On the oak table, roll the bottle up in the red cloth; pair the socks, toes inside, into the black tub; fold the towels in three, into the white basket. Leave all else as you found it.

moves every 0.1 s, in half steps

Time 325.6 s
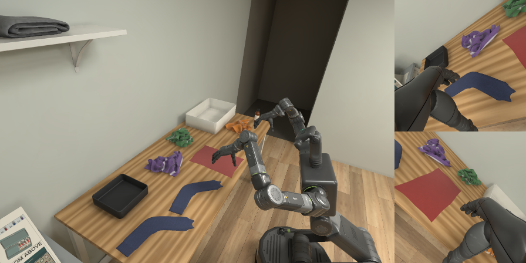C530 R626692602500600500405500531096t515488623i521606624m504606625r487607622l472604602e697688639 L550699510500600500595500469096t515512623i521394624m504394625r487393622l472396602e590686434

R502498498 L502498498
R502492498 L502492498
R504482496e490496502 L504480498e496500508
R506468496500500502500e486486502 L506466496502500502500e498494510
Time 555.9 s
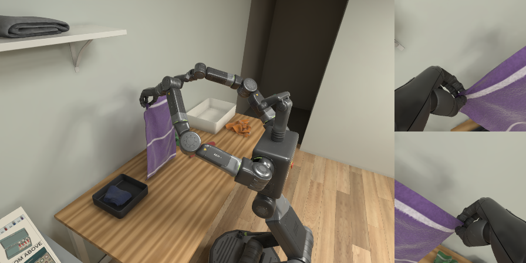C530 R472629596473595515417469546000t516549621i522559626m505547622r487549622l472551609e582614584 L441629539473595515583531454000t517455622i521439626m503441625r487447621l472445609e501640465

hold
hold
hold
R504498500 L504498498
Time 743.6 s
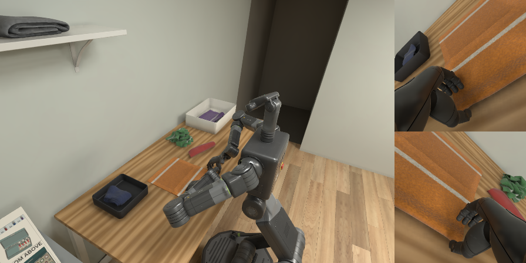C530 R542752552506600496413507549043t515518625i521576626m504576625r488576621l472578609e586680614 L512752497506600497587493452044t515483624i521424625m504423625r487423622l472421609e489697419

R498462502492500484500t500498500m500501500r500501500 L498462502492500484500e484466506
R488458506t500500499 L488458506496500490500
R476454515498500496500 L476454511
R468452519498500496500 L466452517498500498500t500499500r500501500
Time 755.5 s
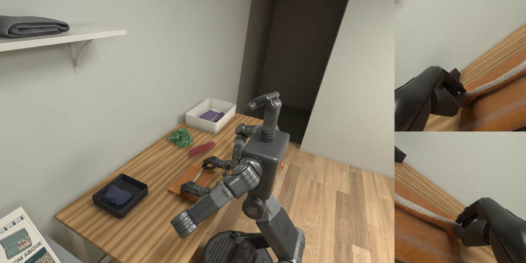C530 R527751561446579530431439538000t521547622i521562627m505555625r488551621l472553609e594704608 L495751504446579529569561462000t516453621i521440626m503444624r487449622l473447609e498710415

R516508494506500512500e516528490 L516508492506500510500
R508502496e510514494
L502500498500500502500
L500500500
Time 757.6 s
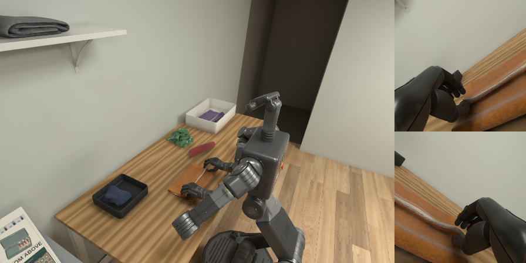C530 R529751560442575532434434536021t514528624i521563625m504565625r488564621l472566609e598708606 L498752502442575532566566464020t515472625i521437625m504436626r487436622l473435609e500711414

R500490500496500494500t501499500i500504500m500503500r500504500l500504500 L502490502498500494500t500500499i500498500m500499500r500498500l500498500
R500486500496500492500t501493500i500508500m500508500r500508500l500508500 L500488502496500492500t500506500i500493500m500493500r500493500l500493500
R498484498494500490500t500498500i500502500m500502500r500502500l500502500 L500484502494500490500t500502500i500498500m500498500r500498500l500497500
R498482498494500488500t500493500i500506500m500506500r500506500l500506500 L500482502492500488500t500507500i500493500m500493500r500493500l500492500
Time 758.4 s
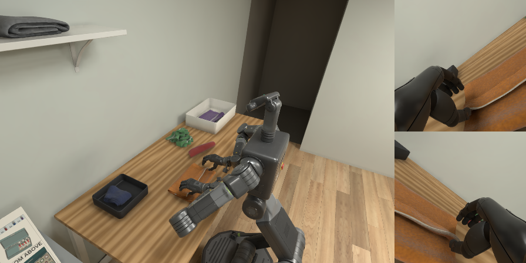C530 R529747559454585526426447541040t515520624i521574625m504575625r488575621l472578610e597703609 L498747503454585526574553459038t515480624i521426625m504426625r487426622l472424610e496706414

R482478508483500472500t500498500i500502500m500501500r500502500l501501500 L484478512483500472500t500502500i500499500m500498500r500498500l500499500
R480480508483500470500t500494500i500506500m500505500r500506500l500506500 L484480514483500470500t500507500i500494500m500494500r500493500l500494500
R480486506483500470500t500498500i500502500m500502500r500502500l500502500 L484486512483500468500t500502500i500498500m500499500r500498500l500499500
R482494506483500470500t500496500i500504500m500504500r500504500l500504500 L484496510483500468500t500505500i500495500m500496500r500496500l500496500
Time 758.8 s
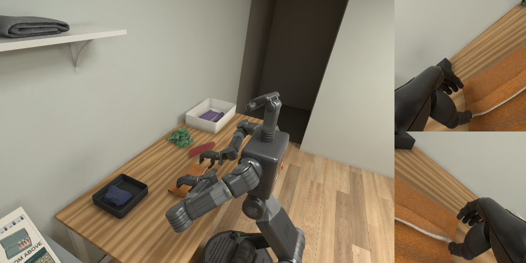C530 R526743560473595515417468546051t515514624i521580625m504580625r488580621l472583610e595697612 L495744505472595515583531454050t515486624i521421625m504421625r487420622l472418610e492701416

R484504506483500468500t500498500m500502500r500502500l500501500e486468508 L486504510483500468500t500502500i500498500m500498500r500499500l500499500e480470512
R486514506483500468500t500498500m500502500l500502500e484472506 L488514510483500468500t500503500i500498500m500497500r500498500l500497500
R486518504483500470500r500501500 L488518510483502470500i500499500r500498500
R488518504483500472500t500499500m500501500 L490518508485500472500i500499500
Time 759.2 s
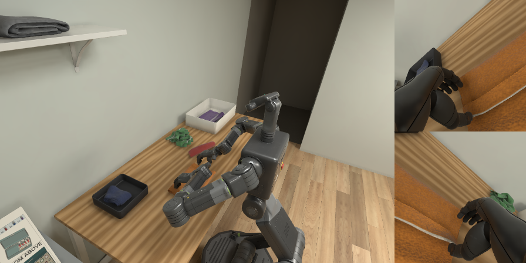C530 R524745561490599506413488548055t515512624i522582625m504582625r488582621l472585610e593692613 L494745506490599505587511452054t514488624i521419625m504418625r487418622l472416610e489696419

R490514502488500478500 L492514506490500478500
R494508502492500486500 L496508504494500486500
hold
hold
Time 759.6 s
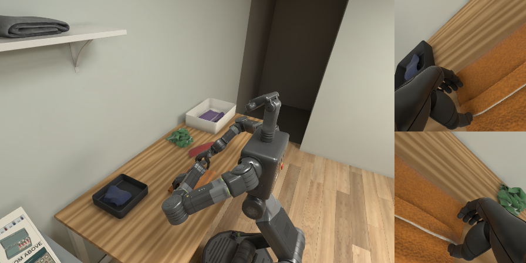C530 R522748561503600498412504548056t515512624i522582625m504582625r487582621l472585610e591690613 L493748507504600498587496452055t514489624i521418625m504418625r487417622l472415610e488695420

hold
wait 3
L502500498
hold
hold
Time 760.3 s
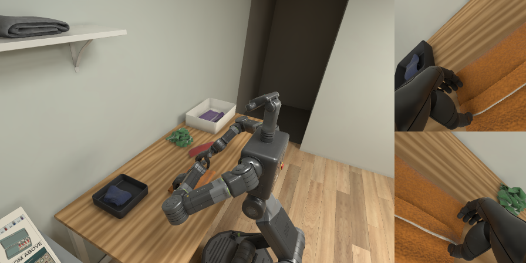C530 R523748561503600498412504548056t515512624i522582625m504582625r487582621l472585610e591691613 L493749507503600499587496452055t514489624i521418625m504418625r487417622l472415610e488696420

hold
R502506498498500496500 L504504498498500496500
R504512498496500492500 L506510496494500492500
R506520496494500486500 L510518496492500486500
R506520496492500486500 L512520496492500484500
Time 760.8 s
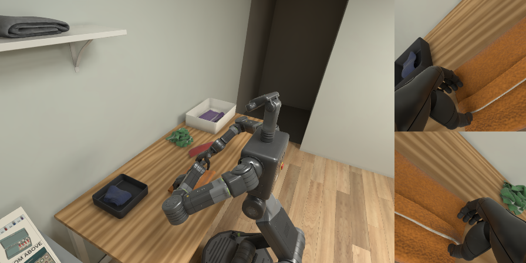C530 R523750561508600496413509548056t515512624i522582625m504582625r487582621l472585610e591691613 L494750507508600495587491452055t514489624i521418625m504418625r487417622l472415610e488696421

R508518494492500486500 L514518494494500486500
R512512494494500490500 L516514492496500490500
R516506492 L518508490
R520502492 L520502488498500498500
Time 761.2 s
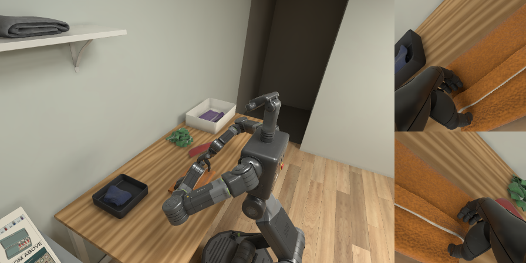C530 R525753560515599492414517547056t515512624i522582625m504582625r487582621l472585610e591692612 L496754505515599492586483452056t514489624i521418625m504418625r487417622l472415610e489697421

R522500490 L522500488
R524498487 L524498487
R522494488 L520494490e500494498
R518488490 L516486492
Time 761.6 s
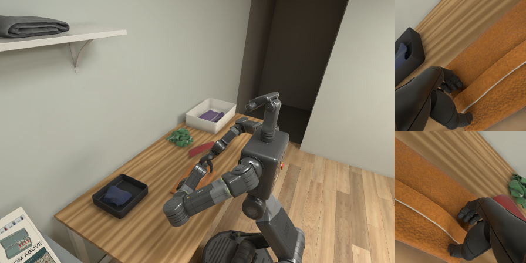C530 R529753557515599492414517548056t515512624i522582625m504583625r487582621l472585610e592693612 L501754503515598491586483452056t514489624i521418625m504418625r487417622l472415610e489697420

R516480492 L512478494
R516474492 L512476492
R518472490e496486504 L514474492
R520474490 L518476490
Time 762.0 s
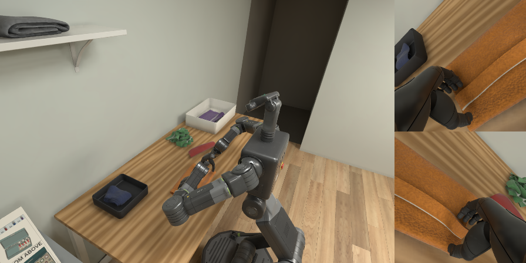C530 R532749556515599492414517548056t515512624i522582625m504582625r487582621l472585610e592691613 L503750502515598492586483452056t514489624i521418625m504418625r487417622l472415610e489695419

R522480488 L522478490
R524482487 L524482487
R526488485 L526486485
R528492485 L530492485
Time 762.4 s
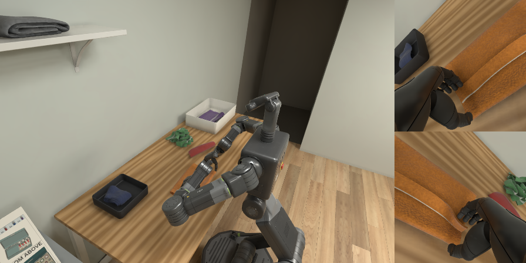C530 R536746553515599492414517548056t515512624i522582625m504582625r487582621l472585610e593690613 L507746499515598492586483452056t514489624i521418625m504418625r487417622l472415610e489695419

R530496483 L530494485
R530496483 L530496485
R528496485 L528496485
R522496488 L524498487
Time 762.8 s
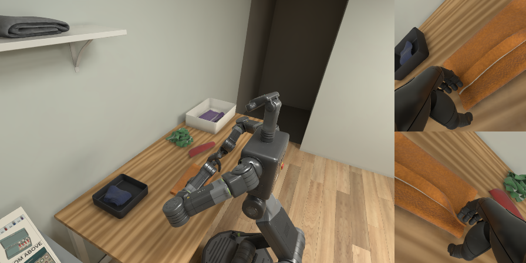C530 R542745550515599492414517548056t515512624i522582625m504582625r487582621l472585610e593692613 L512745496515599492586483452056t514489624i521418625m504418625r487417622l472415610e489697418

R514498494 L514498492
hold
hold
hold
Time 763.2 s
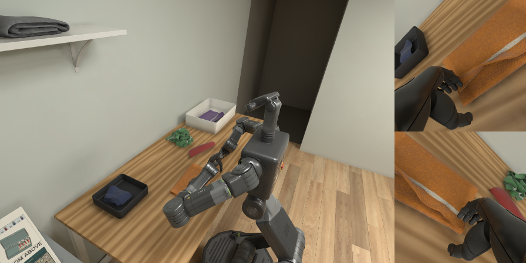C530 R543745550515599492414517548056t515512624i522582625m504582625r487582621l472585610e593692613 L514745495515598492586483452056t514489624i521418625m504418625r487417622l472415610e490697418

hold
hold
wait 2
R500500500 L496490504
R498502500502500502500i499501500r500501500 L490484508
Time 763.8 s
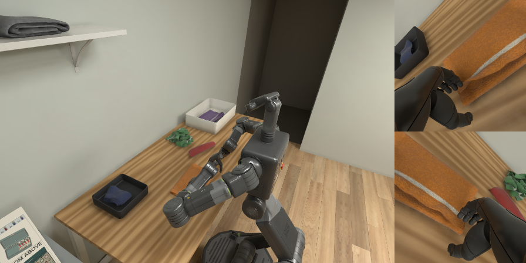C530 R543745550515599492414517548056t515512624i521582625m504582625r487582621l472585610e593692613 L514744496515598492586483452056t514489624i521418625m504418625r487417622l472415610e489697418

R496504500502500504500 L482478514e490482510
R496506502504498506500t500499500 L476484517e490482508
R496506502504498506500 L464498521e492486506
R494508504504498508500 L457518523
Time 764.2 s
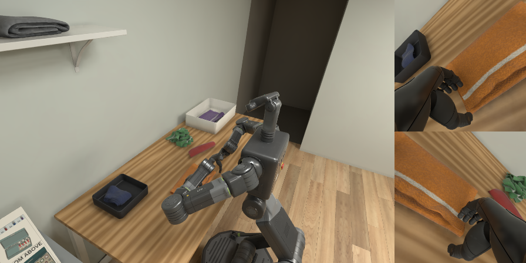C530 R542747550511599494413513547057t515511624i521583625m504582625r487583621l472585610e593693613 L508743499515598491586482452056t514489624i521418625m504418625r487417622l472415610e488694420

R494506502504498508500 L466528517
R494506502504498506500m500501500l500501500 L486530506500500498500
R496504502502498506500 L502524500498500496500
R498504502 L508518496498500494500
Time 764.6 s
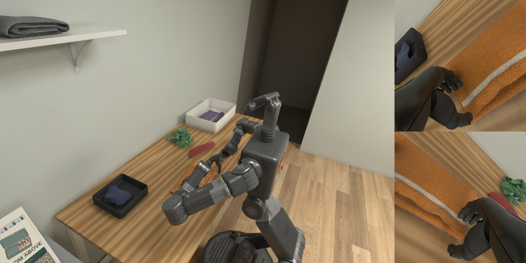C530 R541748551507600496412508546057t515511624i521583625m504583625r487583621l472586610e594694612 L505748501517598490586480453056t514489624i521418625m504418625r487417622l472415610e488695420

R498504502502500504500 L516510494498500494500
R498504502502500504500i500501500r500501500 L524504487498500496500
R496504502502498506500 L532500483498500496500
R496504502502498506500e502498500 L536500479498500496500
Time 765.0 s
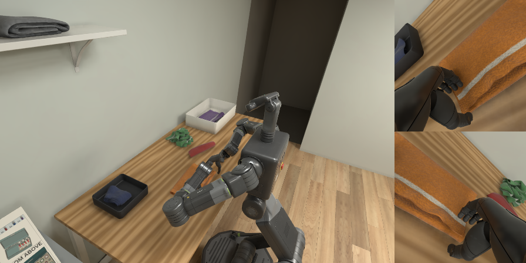C530 R540749551504600498411505546058t515511624i521583625m504583625r487584621l472586610e595695612 L510749498520597489585477453056t514489624i521418625m504418625r487417622l472415610e489697419

R496504502504498506500e498498500 L540500479498500496500
R496504502t500499500 L538502479498500496500
R496504502502500504500 L534502481
R498504502502500504500 L526500485
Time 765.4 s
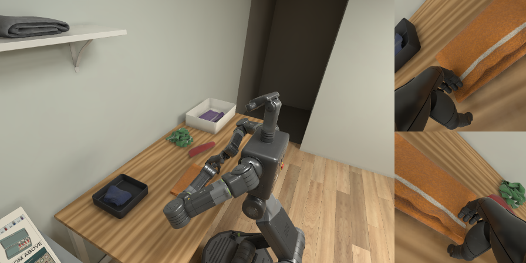C530 R539750552501600499411501545058t515510624i521583625m504583625r487584621l472586610e595695612 L517750495522597488585475453056t514489624i521418625m504418625r487417622l472415610e490698418

R498504502502500506500 L512496494500500504500
R496504502502498506500m500501500 L498492502502500508500
R496504502502498504500 L488488508506500514500
R496504502502498504500 L482490510510500518500t501501500i500499500m500499500r500499500l500499500
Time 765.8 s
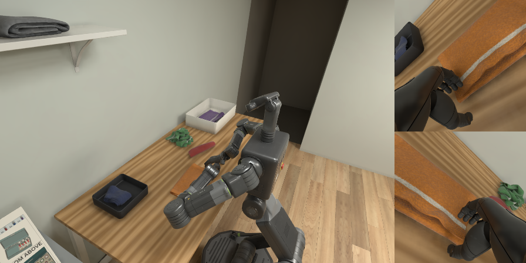C530 R538751552498600501410498544059t515510624i521583625m504584625r487584621l472586610e595695612 L516749495516598491586481453056t514489624i521418625m504418625r487417622l472415610e490699419

R496504500502500504500 L482500510513498524500
R496504500502500506500i500501500r500501500l500501500 L484512510515494526500t500502500i500498500m500498500r500498500l500498500e506516504
R498504500502498506500 L488520510515492526500e508522510
R498504502502498506500 L490522510513492524500e510524510
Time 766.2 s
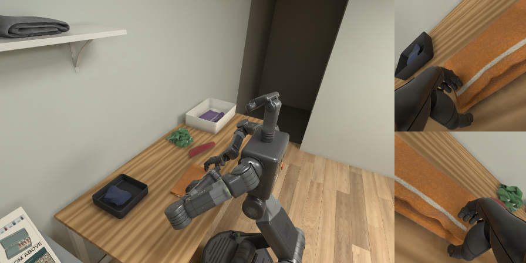C530 R537752552494600502410494544059t515510624i521584625m504584625r487585621l472587610e596697612 L512751497500600500589500455059t515490624i521416625m504416625r487415622l472413610e491702419

L494516508
L498506504502498508500
L500500500
L500498498500500500500
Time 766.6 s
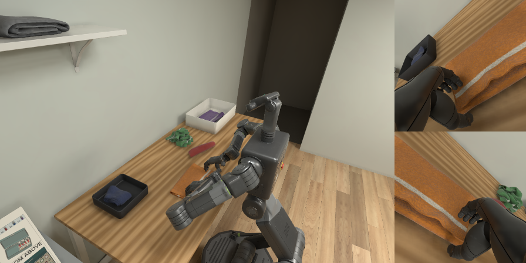C530 R537752553493600503410493543059t515510624i521584625m504584625r487585621l472587610e596697612 L512753498495600502590505456059t515490624i521416625m504416625r487415622l472413610e492704421

L500498500
hold
R500502500 L502502500
R500508500 L500508500502500502500
R500516500502500500500 L502516500
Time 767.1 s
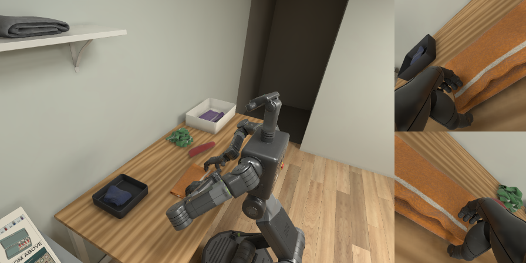C530 R537753553493600503410493544059t515510624i521584625m504584625r487585621l472587610e596697612 L512753498495600502590505456059t515490624i521416625m504416625r487415622l472413610e493704420

R500520500502500502500 L500520498502500504500
R502522500 L502520498
R502520500 L502520498502500504500
R502514500 L502514500
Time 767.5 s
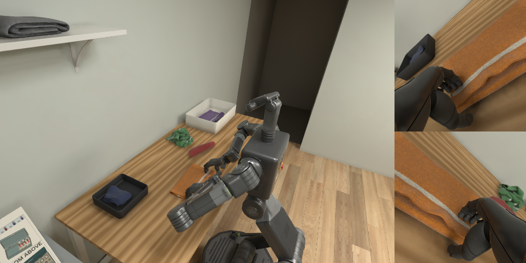C530 R537757553492600504410492543060t515510624i521584625m504585625r487585621l472587610e597699611 L512757498493600504590508456060t515490624i521416625m504416625r487415622l472413610e494706419

hold
R500506500500500500500 L500506500
Ri501500501
R500504500
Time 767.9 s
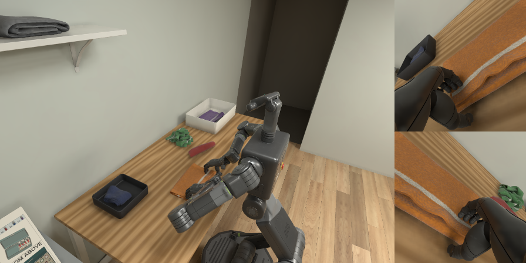C530 R537757553491600504410490543060t515510624i521584625m504585625r487585621l472587610e597700611 L512757498491600505590510457059t515490624i521416625m504416625r487415622l472413610e494707419

Rt500501500i501498500m500498500r500498500l500499500 Lt500498500i500502500m500502500r500502500l500502500
Rt501506500i500497500m500499500r500494500l500494500 Lt500494500i500503500m500501500r500506500l500506500
Rt500502500i500499500m500498500r500498500l500499500 Lt500497500i500502500m500502500r500502500l500501500
Rt501505500i500497500r500496500l500496499 Lt500494500i500504500r500505500l500504499
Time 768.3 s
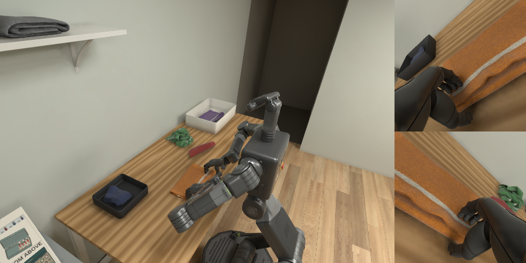C530 R537757553491599504411490544056t515513624i521583625m504584625r487581621l472583610e597700611 L512757498491600505590510457055t515487624i521417625m504417625r487419622l472417610e494707419

Rt501517498i500490499m500494500r500496500l500497499 Lt501483498i500510499m500505500r500504500l500503499
Rt500501500i500499500m500500501r500499500l500499499 Lt500499500i500501500m500500501r500502500l500502500
Rt500509499i500493500m500496500r500496500l500497500 Lt501492499i500507500m500504500r500504500l500503500
Rt500508499i500492500m500495500r500495500l500495500 Lt500508501i500501501m500503501r500500499l500499500
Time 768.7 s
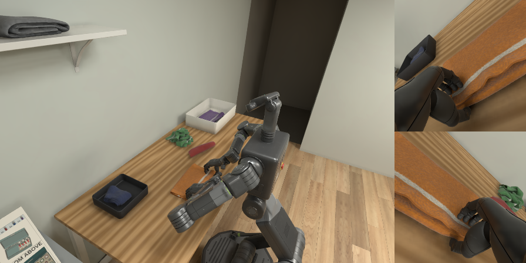C530 R537757553491599504411490543046t515520624i521580625m504582625r487579621l472581609e597700611 L511757498491599505590510457045t515480624i521420625m504418625r487421622l472419609e494707419

Rt501512498i500491499m500494500 Lt500503500i500503500r500502500l500501500
Rt501516496i500487498m500492499r500496500l500496500 Lt499502501i500501500m500500501r500502500l500501500
Rt500508498i500491499m500494500r500495500l500496500 Lt500489499i500505500m500502500r500503500l500503500
Rt500501500i500494500r500495500l500496500 Lt501480496i500510499m500504499
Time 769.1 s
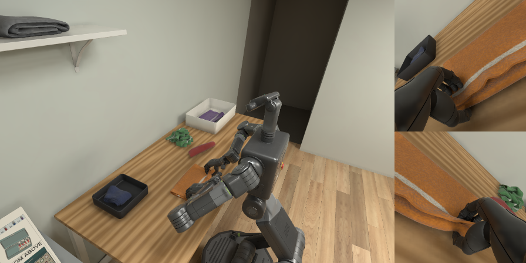C530 R537757553491599504411490543022t516536621i521571624m504574624r487573622l472575609e597700611 L511757498491599505589510457045t515480624i521421625m504419625r487424622l472421609e494707419

Rt499496502i500498500r500496500l500496500 Lt500501500i500502500m500502500
Rt499493502i500499500r500499500l500499500 Li500503500m500505501
Rt499490502i500502500m500501501r500503500l500503500 Li501500500m500504501
Rt499487502i500504501r500505500l500505500 Lt500500501i500502500m500500501r500501500l500501500
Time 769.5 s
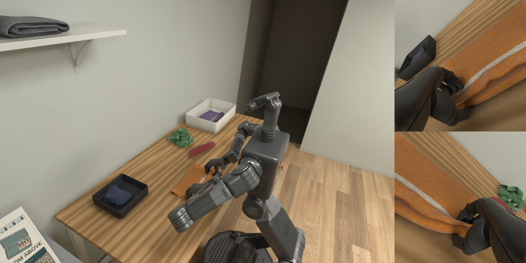C530 R537757553491599504410490543028t515529623i521571625m504573624r487571622l472572609e597700611 L511757499491599505589510457041t515479624i521423625m504422625r487425621l472423609e494707419

Rt500490501m500502501l500505500 Lt501484497i500508499m500503499r500502500l500503500
Ri500504501 Lt502473493i500514498m500506499
Lt501482495i500511498r500503500l500503500
Rt500499500i501504500 Lt501495499i500507499r500504500l500503500
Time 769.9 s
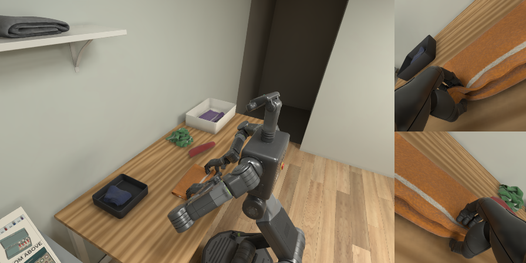C530 R537757553491600504410490543040t515520624i521573625m504575625r487575622l472577609e597700611 L512757498491599505589510457017t516459620i521431625m504425625r487427621l472426609e494707419

Rt500501500i500501500m500498501r500498500l501498500 Lt500503502r500504500l500504500
Rt500506499i500498500m500499500r500494500l501494500 Lt499508503i500501500r500502500l500502500
Rt501513498i500494500m500498500 Lt499513503i500498501r500498500l500498500
Rt501520496i500490499m500496499l500496500 Lt499516503i500496501m500501501r500497500l501496500
